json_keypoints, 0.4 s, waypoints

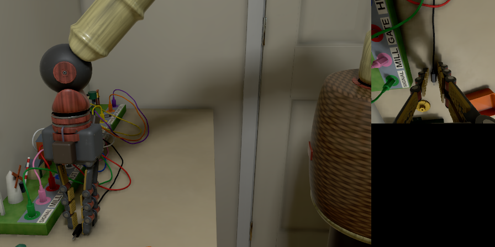R 651 377 22, -1 8 -100, -100 -6 0, 21. Base. Camera 342 902 433, 19 -91 -36, -98 -20 -1
{"arm": {"points": [651.9, 367.0, 141.3, 671.2, 378.2, 21.7, 630.5, 375.8, 21.8]}, "base": [0.0, 0.0, 0.000]}

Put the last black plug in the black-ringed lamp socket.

{"arm": {"points": [652.0, 367.3, 140.4, 661.0, 377.8, 20.8, 641.0, 376.6, 20.8]}, "base": [0.2, 0.0, 0.000]}
